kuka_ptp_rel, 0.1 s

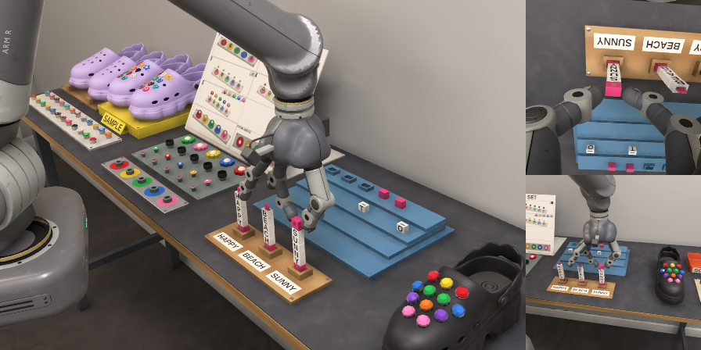R joints 26 15 25 117 -23 59 -126, 513 -26 118, 0 1 -100, -40 92 1, 21, tips 0 -24 176, 30 112 167, 0 21 178, -30 111 167. Torso joints 693. Base. Camera 277 -920 666, 18 87 -45, 97 -23 -7

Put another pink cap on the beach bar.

PTP_REL {A1 -0.40, A2 0.25, A3 0.08, A4 -1.37, A5 -0.47, A6 1.43, A7 -0.08}
GRIP(22.0)
SET_index({index_x 0.0, index_y 1.4, index_z -1.8})
SET_ring({ring_x 0.0, ring_y 2.4, ring_z -1.8})
